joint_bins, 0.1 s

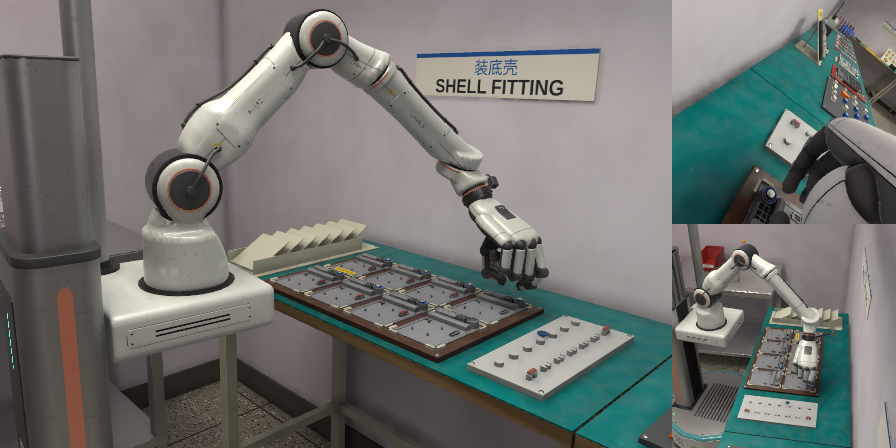R joints 12 38 92 -65 57 91, 672 -251 40, 0 0 -100, 11 -99 0, 11, tips 25 43 155, 25 90 157, 9 62 105, -14 57 94, -30 55 84. Torso joints 484. Base. Camera -341 -998 456, 58 78 -23, 81 -59 2

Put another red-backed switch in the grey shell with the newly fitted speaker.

134 131 122 129 127 123 20 128 131 127 128 125 127 128 128 126 128 128 126 128 128 128 128 128 128 128
